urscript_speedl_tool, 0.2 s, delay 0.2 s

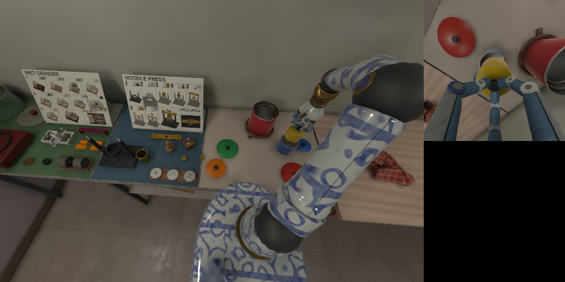R 403 605 455, -1 100 -1, -10 1 100, 15, tips 0 -16 145, 13 7 145, -13 9 146. Base. Head 5 58. Camera 795, 0 85 53, 100 0 0

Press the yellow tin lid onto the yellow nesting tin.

speedl(in_tool([-0.007, 0.000, 0.018, 0.00, 0.00, 0.00]), a=5)
rq_move(233)
set_thumb([0.000, 0.000, 0.000])
set_index([0.000, 0.000, 0.000])
set_middle([0.000, 0.000, 0.000])
set_base([0.000, 0.000, 0.00])
set_head([0.00, 0.00])
